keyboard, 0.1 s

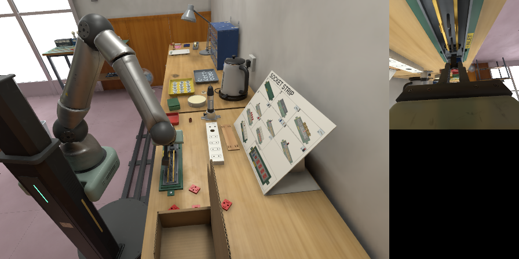R -130 519 649, -4 71 70, -100 0 -6, 18. Base. Camera 575, -3 58 81, 100 6 0

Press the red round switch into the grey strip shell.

> x10
